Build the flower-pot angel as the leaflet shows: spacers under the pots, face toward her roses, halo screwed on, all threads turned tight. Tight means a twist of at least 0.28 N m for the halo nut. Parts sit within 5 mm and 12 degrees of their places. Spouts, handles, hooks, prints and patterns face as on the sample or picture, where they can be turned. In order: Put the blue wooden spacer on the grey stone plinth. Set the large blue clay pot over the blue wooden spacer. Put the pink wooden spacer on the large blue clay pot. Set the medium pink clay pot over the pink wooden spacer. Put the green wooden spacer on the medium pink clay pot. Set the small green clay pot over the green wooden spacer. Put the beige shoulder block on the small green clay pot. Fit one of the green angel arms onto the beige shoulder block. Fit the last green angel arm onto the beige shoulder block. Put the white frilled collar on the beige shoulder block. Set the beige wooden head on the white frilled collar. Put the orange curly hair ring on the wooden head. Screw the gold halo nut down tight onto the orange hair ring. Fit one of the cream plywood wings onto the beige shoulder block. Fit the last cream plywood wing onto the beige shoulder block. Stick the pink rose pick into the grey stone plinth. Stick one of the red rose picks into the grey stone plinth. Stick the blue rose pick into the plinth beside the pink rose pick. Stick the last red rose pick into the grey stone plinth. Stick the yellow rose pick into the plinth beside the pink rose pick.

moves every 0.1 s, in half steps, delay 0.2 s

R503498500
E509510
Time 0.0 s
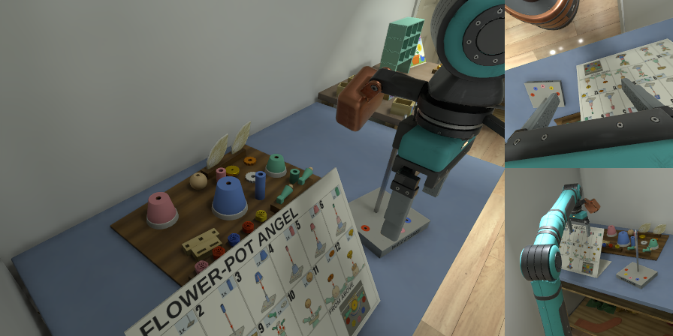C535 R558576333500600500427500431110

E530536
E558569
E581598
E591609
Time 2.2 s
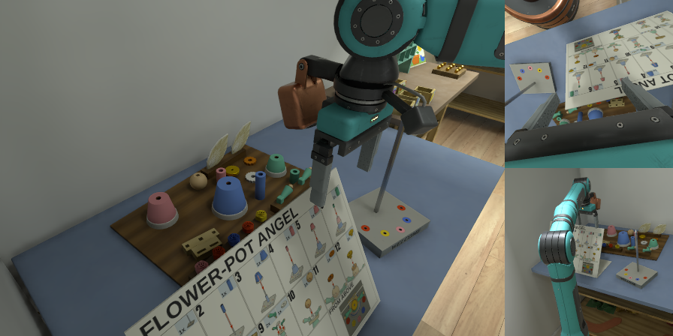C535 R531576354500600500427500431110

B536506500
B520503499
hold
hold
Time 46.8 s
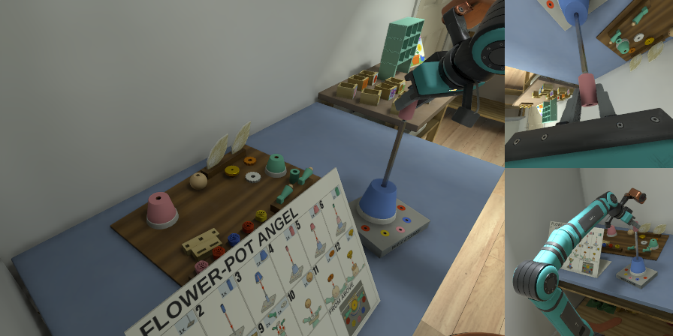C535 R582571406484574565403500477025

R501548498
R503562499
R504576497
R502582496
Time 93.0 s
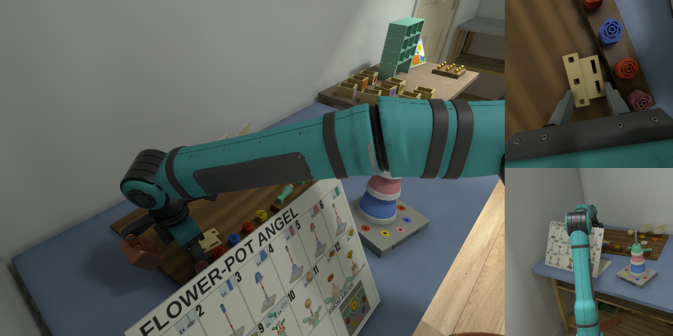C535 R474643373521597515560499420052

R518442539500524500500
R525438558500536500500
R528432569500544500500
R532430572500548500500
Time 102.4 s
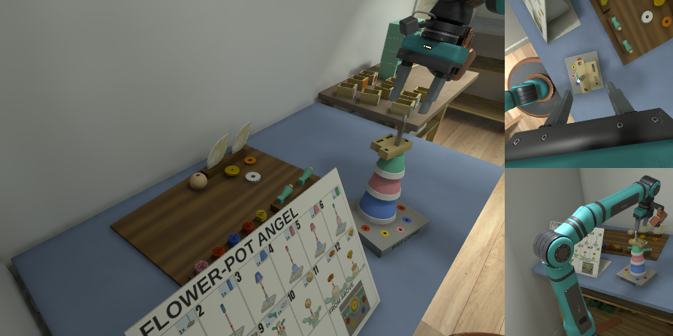C535 R584567409479597487445499583054

R407550497507486493494
R408584498507486493494
R412596497508488493494
R416600497506488492494
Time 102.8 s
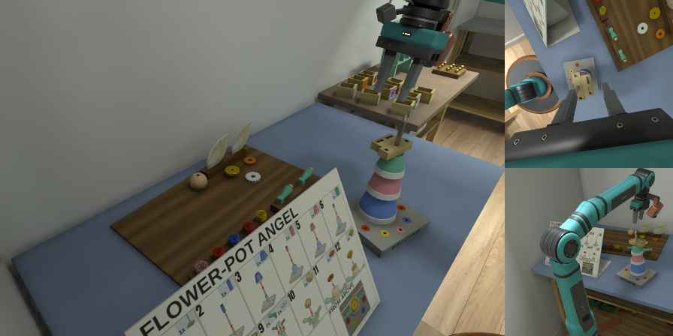C535 R570570409484598489439499579042

R419602499506488492494
R420604498506488492493
R421604500508488494500
R421602498508488494500
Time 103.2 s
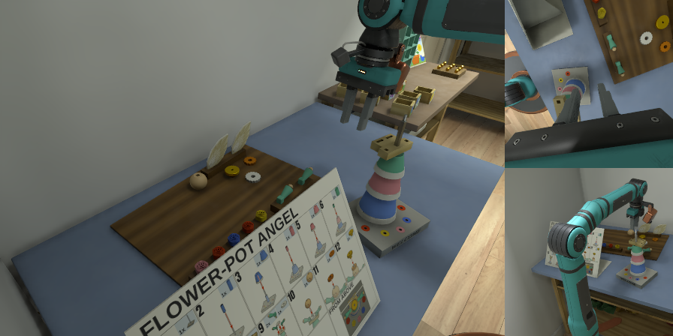C535 R553591409491599492433500574029

R419602498508488494500
R418600498507488493500
R417600498507490493500
R419592499506490495500
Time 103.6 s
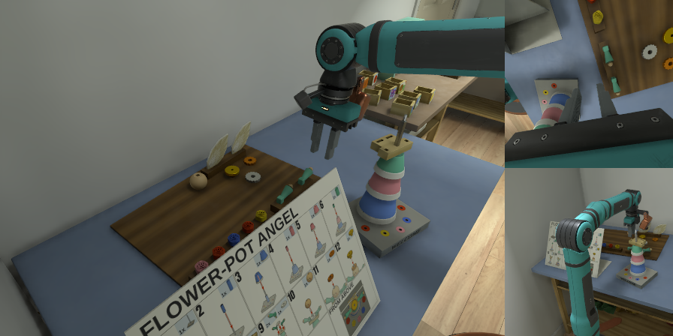C535 R541607409495600496428499569029

R428580498506490495500
R445558498
R460540500504494499500
R479520500
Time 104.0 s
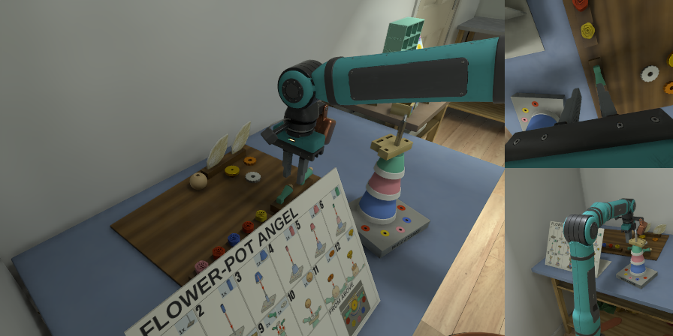C535 R526624409500600499423500564029

hold
R500500500500500500500
hold
hold
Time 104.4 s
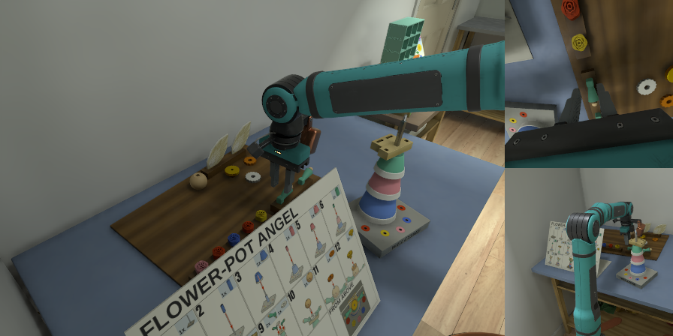C535 R523627409500600501422500563029

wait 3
R503496500
hold
hold
R503514500
R500530500
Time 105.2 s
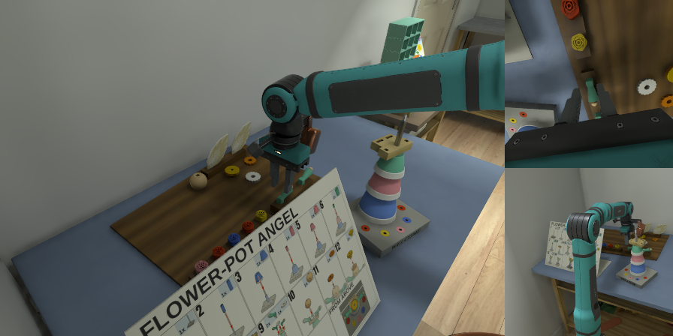C535 R523627409500600500423500563029

R500546500500498500500
R500548500
R503542500
R503532500
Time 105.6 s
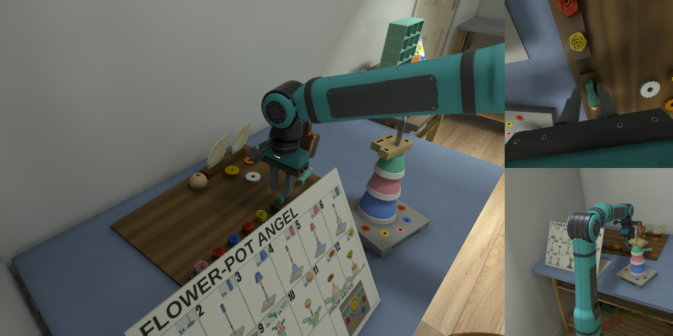C535 R523634409500600500422500563029

R502518499
hold
hold
hold
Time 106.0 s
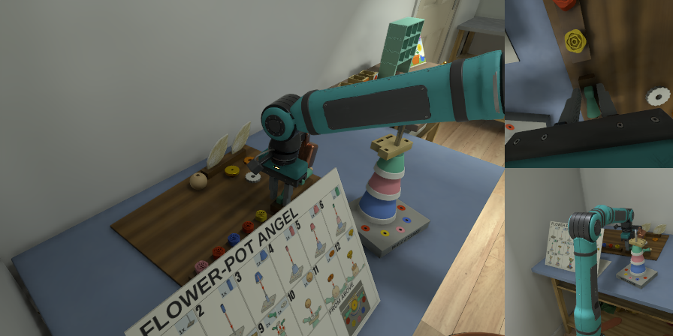C535 R523639409500600500422500563029

R503496500500500500494
hold
R503496500500500500494
R502498499
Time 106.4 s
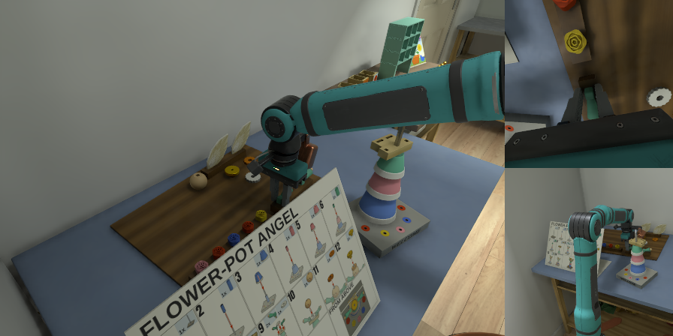C535 R523638409500600500422500563023

R502498499500500500494
hold
R502498499500500500495
hold
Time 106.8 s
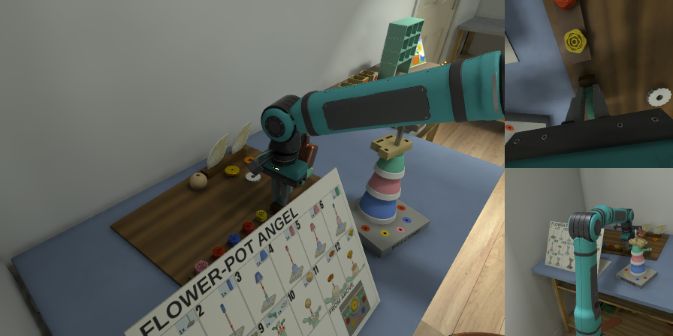C535 R523638409501600501422500563014

R502498499500500500495
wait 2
R502482499
R503464500
R504446502
R511440504
R527436512
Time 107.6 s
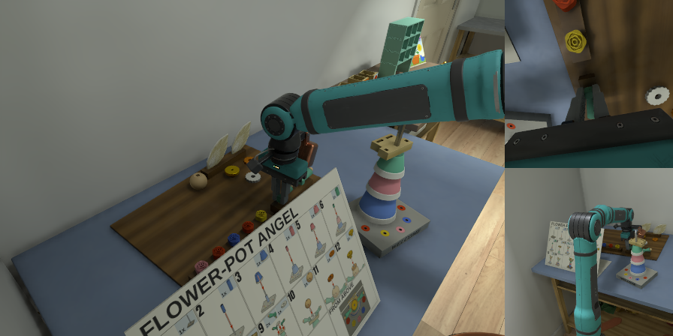C535 R523634409501600500422500563014

R548434518500502500500
R567424526500504500500
R582416529500506500500
R591410529502508499500
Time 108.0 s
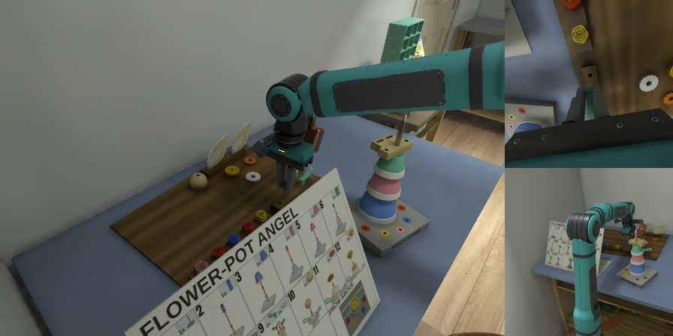C535 R528624411500600500422500563014

R596410524502510499500
R597410517503512497500
R600410513503514497500
R599412510502516496500
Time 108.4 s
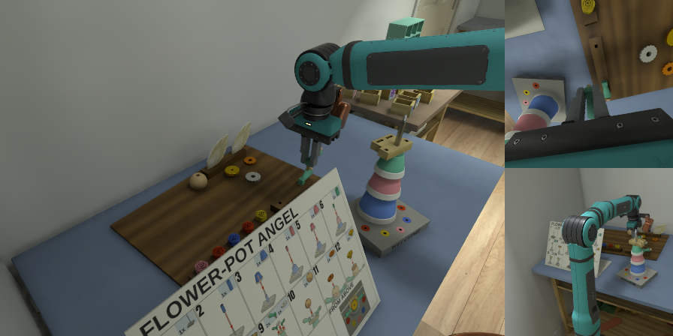C535 R544609416500600501426500567014

R599412508501516496500
R600414504501518496500
R606418498503518497500
R611428487503520497500
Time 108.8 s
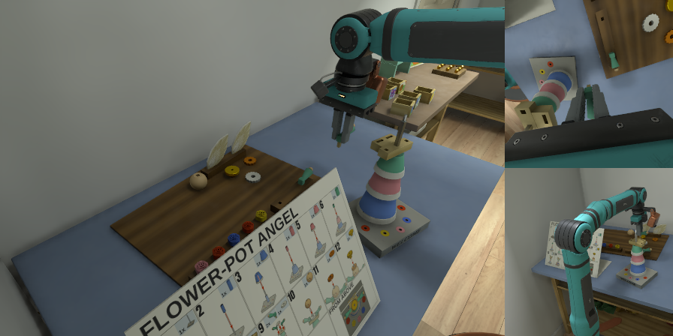C535 R561594418502600502432500574014

R612442476503518497500
R601470460502516497500
R584498450502512497500
R559516451502508497500
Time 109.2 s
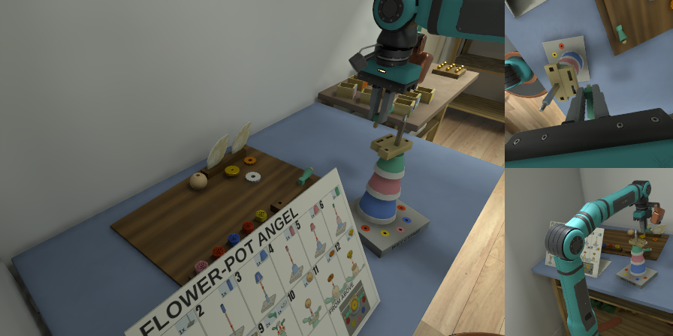C535 R582582415504600503442500582014

R537520460
R518514476
hold
hold
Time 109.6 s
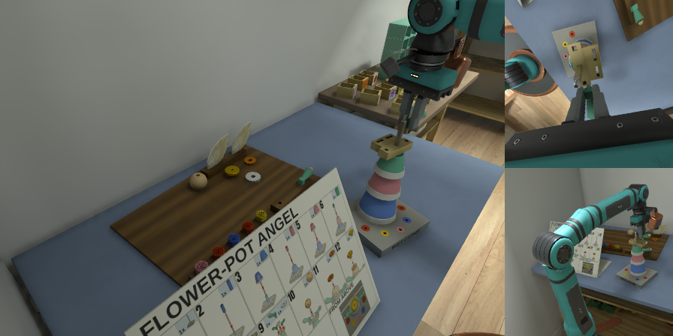C535 R590584408505600504445500584014

R501498498500502500500
hold
hold
R499504497499498502490
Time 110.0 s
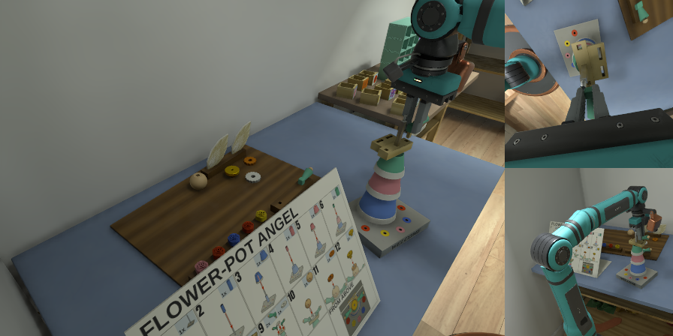C535 R590585408505600504446500584014

R498512496
R498518496
R499518497499498502500
R501512498
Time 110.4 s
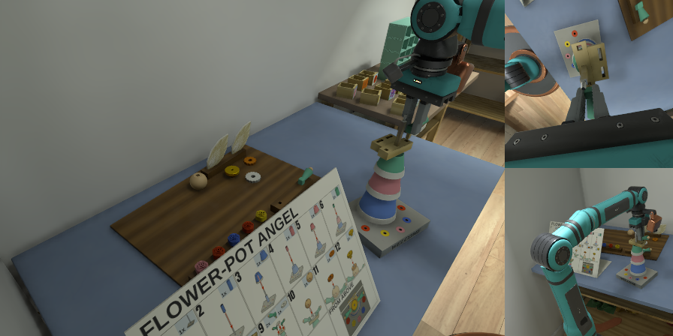C535 R590587407505600503445500583014

hold
hold
hold
R501502498499500502500
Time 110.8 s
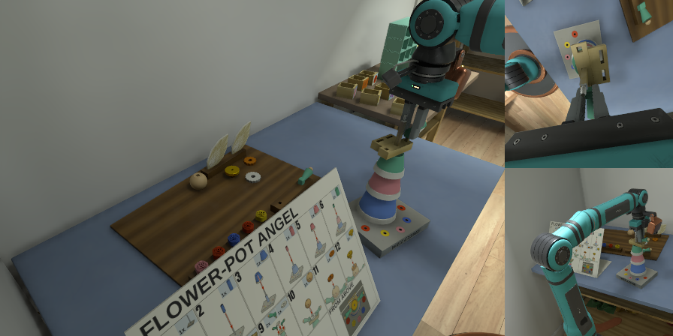C535 R590589408504600503444500583014

R501506498497500505500
R501508498496500507500
R501510498496500507500
R499510497496500507500
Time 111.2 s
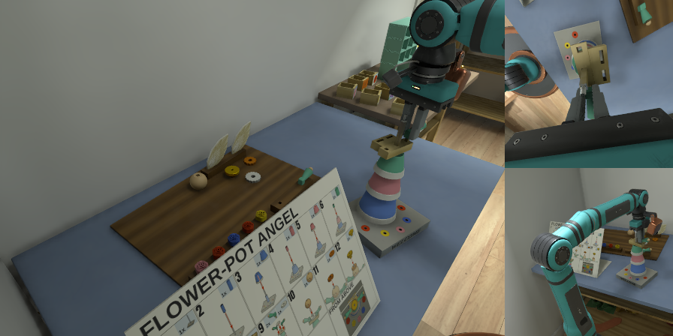C535 R590590408502600501444500583014

R499512497496500507500
R499516497
R499522497
R499526497
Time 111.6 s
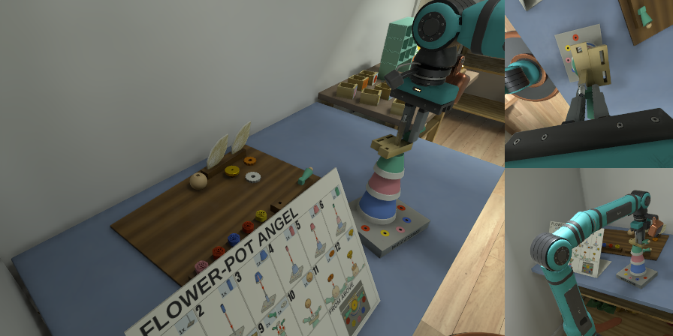C535 R590591408499600499444500583014

R499532497
R499534497
hold
hold
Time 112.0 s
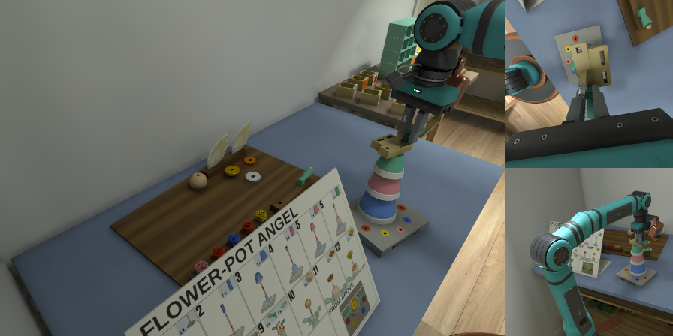C535 R590592408498600499444499583014

R499526497501500496500
R499516497501500491500
R499508497502500489500
R499500497502500489500
R499494497503498492500
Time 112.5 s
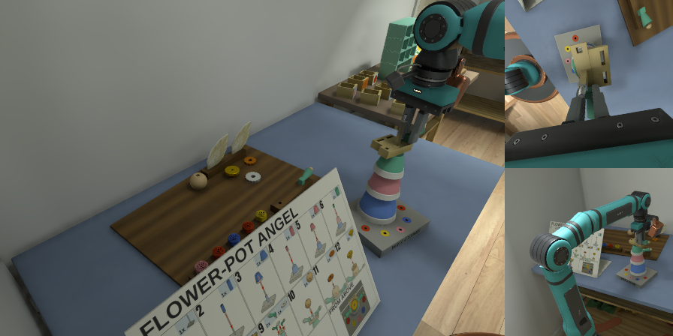C535 R590591408501600500444501583014

R501488496502498494500
R501486496
hold
hold
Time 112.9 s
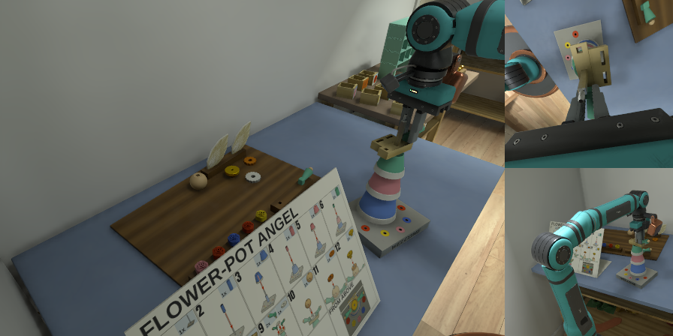C535 R590590407505600501444502583014

hold
hold
R501502498
R501506498
hold
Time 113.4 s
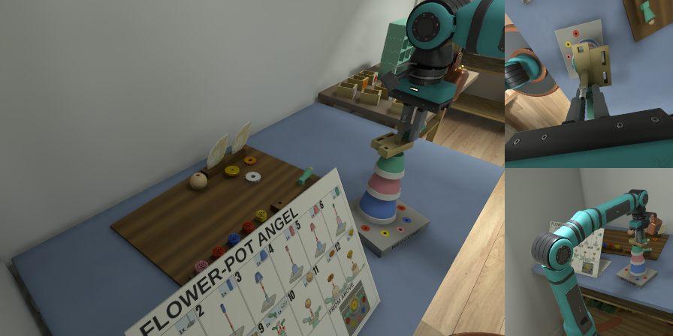C535 R590590407505600501444502583014

R501502498500500500510
R501500498500500500509
R501496498
R501480498
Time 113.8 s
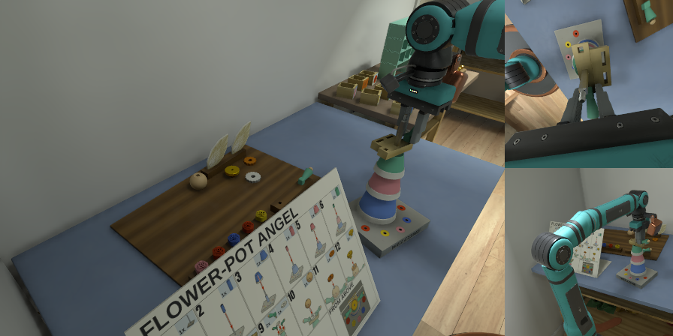C535 R590591407505600501444502583024

R501460498
R501438498
R498430503500500500506
R483446525501494503500
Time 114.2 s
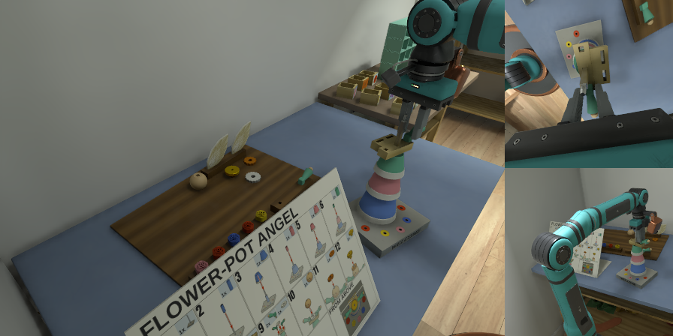C535 R590584407505600501444502583023

R466478547501488503500
R442520560498482503500
R423550558498480503500
R411570547499480504500
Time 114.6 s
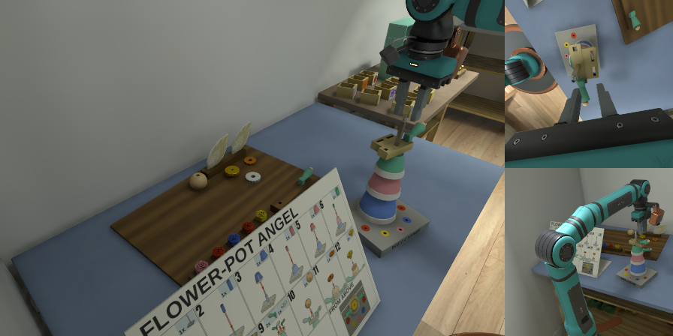C535 R583581415504600501438502578029

R407576538500482503500
R408582529500484503500
R410586526500486503500
R413590521500488503500
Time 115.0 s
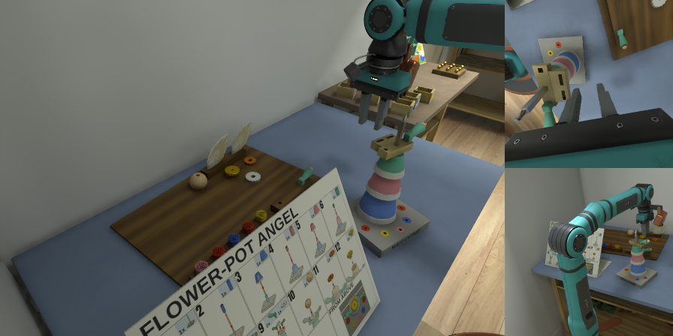C535 R569593422503600501430501572029

R415590519500490503500
R416594516500492503500
R419594515500492503500
R426588513500494503500
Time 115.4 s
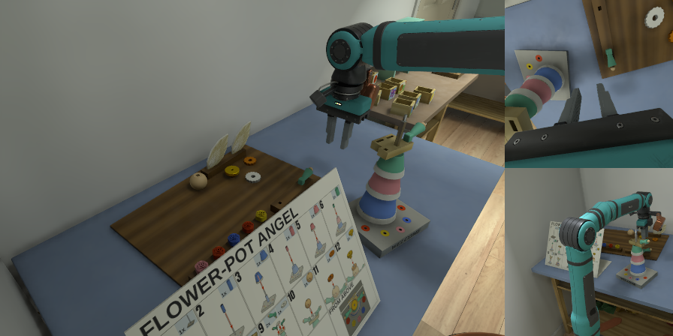C535 R552612426502600500425501567029

R436576512500494503500
R450558509
R464540504
R480522501
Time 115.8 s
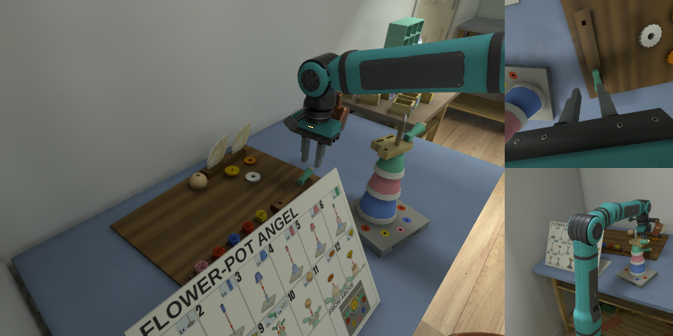C535 R540625428501600500423500564029

hold
hold
hold
R502514499500498500500
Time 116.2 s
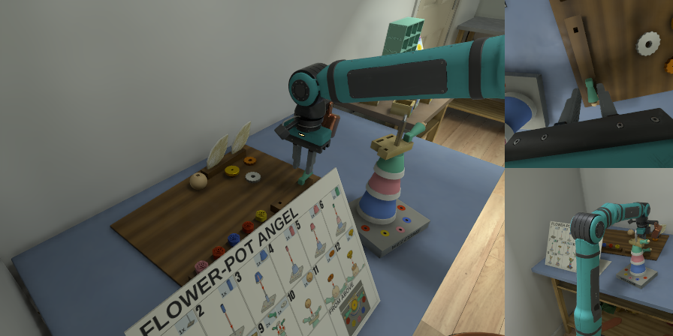C535 R539627428500600500423500564029

R500530500500496500500
R500546500
R500548500
R502542499
R502532499
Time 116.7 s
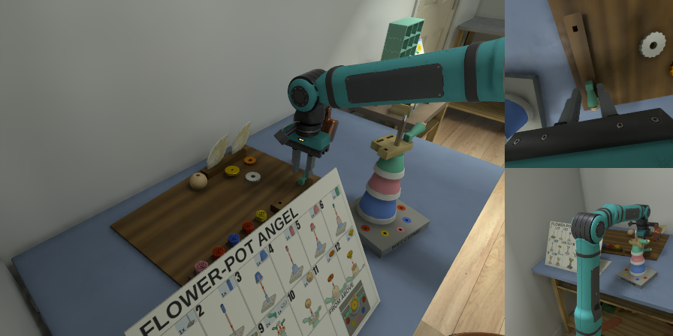C535 R538634429500600500422500563029

R502516499
hold
R502500499
R502498499500500500494
